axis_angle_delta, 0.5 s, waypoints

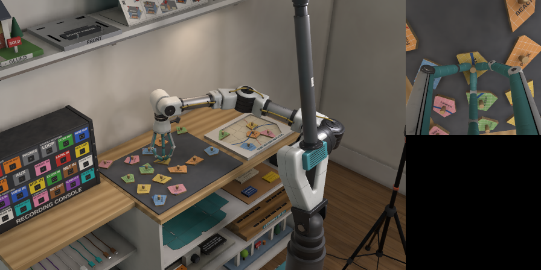R 660 209 31, 0 0 -100, -73 69 0, 8, tips 0 -11 199, 9 5 199, -9 5 199. Base. Camera -781 1449 1332, 59 -61 -53, -72 -69 0

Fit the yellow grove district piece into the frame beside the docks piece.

position: -1.2 -3.1 2.7; rotation: 0.17 -0.18 -0.97 1.5; gripper: 0.0; thumb: 0.0 0.6 -0.2; index: -0.8 -0.5 -0.3; middle: 0.8 -0.5 -0.3
